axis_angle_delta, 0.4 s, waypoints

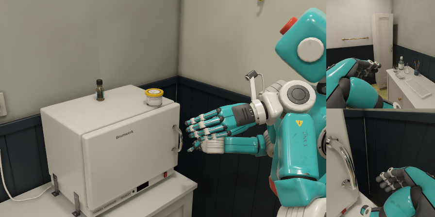R 167 -423 1000, 54 -54 -64, -70 -71 1, 37, tips 9 7 82, 15 55 83, 2 54 83, -9 54 80, -18 55 72. L 340 73 1345, 60 -59 -54, -79 -56 -26, 63, tips 10 8 81, 14 -69 82, 3 -70 83, -8 -70 80, -19 -69 68. Camera 542 565 1593, -23 -89 -39, -97 25 2

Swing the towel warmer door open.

right position: 1.8 -4.1 -0.1; rotation: 0.04 0.02 1.00 3.4; gripper: 3.6; thumb: 0.1 0.1 0.0; index: -0.1 -0.1 0.0; middle: 0.1 0.0 0.0; ring: 0.0 0.0 0.0; little: 0.0 -0.1 0.0
left position: 0.0 0.0 0.0; rotation: -0.82 0.03 0.57 0.1
